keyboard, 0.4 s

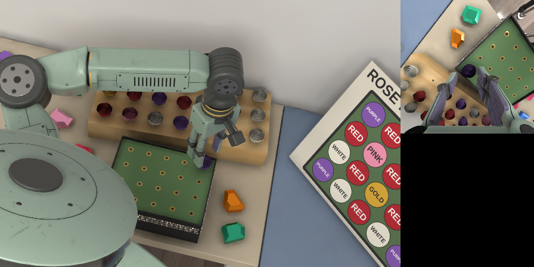R 165 1135 814, 0 100 0, -83 0 -56, 42. Base. Camera 1261, 11 79 60, 99 -13 0

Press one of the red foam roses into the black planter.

> d4 r11 w61 q3
